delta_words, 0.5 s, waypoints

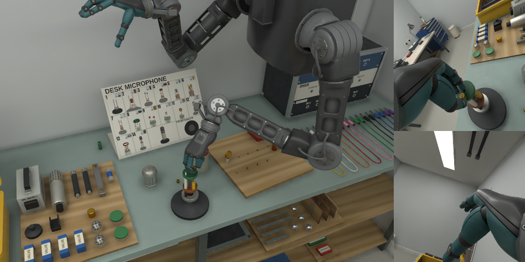R -251 380 926, -57 57 -59, -59 -79 -19, 96, tips 15 -12 123, 21 106 124, 4 106 125, -13 107 122. L 8 821 850, 0 100 -1, 58 1 82, 18, tips 15 -30 125, 24 -63 125, 6 -63 125, -10 -40 61. Base. Camera 1009, 1 62 78, 100 -2 0

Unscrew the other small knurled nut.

R right 0t500500500 L down 1 cw 64t501500500i500499500m500500500r500499505 B500500500
